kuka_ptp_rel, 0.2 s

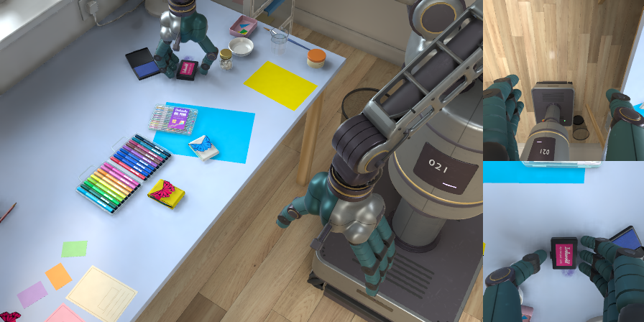R joints 63 37 -21 90 15 36 -25, 178 -891 768, 0 0 -100, 43 -90 0, 79, tips 0 -55 232, 37 52 234, 0 52 234, -37 52 234. L joints -47 48 -25 93 1 51 117, 639 -129 986, 0 0 -100, 0 -100 0, 202, tips 0 120 232, 37 -117 234, 0 -117 234, -37 -117 234. Torso joints 74. Camera 1216 7 2005, -51 -33 -79, -56 83 1

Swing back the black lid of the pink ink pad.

R: PTP_REL {A1 -0.16, A2 -0.14, A3 -0.10, A4 -0.05, A5 -0.08, A6 0.21, A7 0.15}
R: GRIP(74.4)
R: SET_thumb({thumb_x 0.0, thumb_y 5.2, thumb_z 0.0})
R: SET_index({index_x 0.0, index_y -5.2, index_z -0.4})
R: SET_middle({middle_x 0.0, middle_y -5.1, middle_z -0.5})
R: SET_ring({ring_x 0.0, ring_y -5.6, ring_z -0.5})
